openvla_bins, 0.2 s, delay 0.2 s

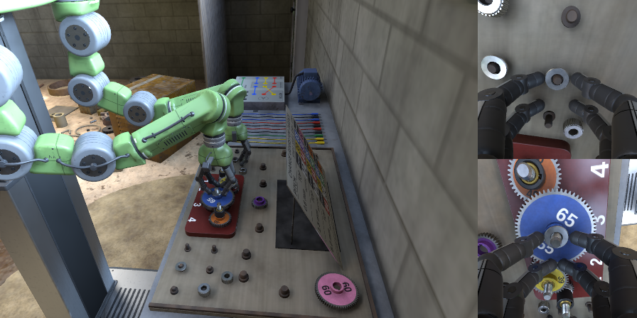R -60 83 960, 3 85 53, -98 -8 19, 28, tips 19 -22 147, 18 22 146, -18 8 146, -18 -8 146. L -13 5 1185, 4 85 52, 100 -6 3, 29, tips 19 22 147, 18 -23 147, -18 -23 146, -18 23 147. Base. Camera 656, -4 -85 -53

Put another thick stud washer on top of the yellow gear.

128 128 128 128 128 128 77 128 130 128 128 126 129 128 128 128 128 128 128 128 128 128 128 128 128 45 128 131 128 128 126 128 128 130 128 128 126 128 128 128 128
